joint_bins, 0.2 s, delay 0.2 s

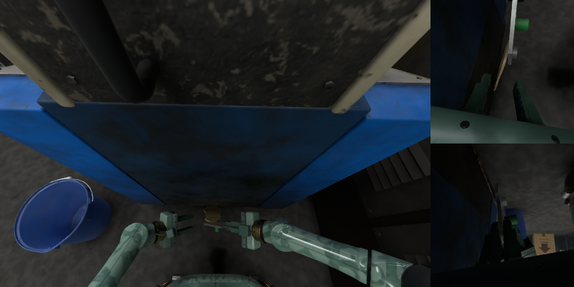R joints 34 35 -71 86 76 -15 -77, 363 -51 293, 15 73 -66, -98 2 -21, 6. L joints 8 10 -13 77 86 -52 -123, 376 102 262, 26 -72 -65, -91 4 -41, 35. Torso joints 17. Base. Head 0 60. Camera 309 0 1018, 50 0 -87, 0 -100 0

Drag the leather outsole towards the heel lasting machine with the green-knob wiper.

128 128 128 128 128 128 128 0 130 127 128 125 128 128 126 81 128 128 128 128 128 128
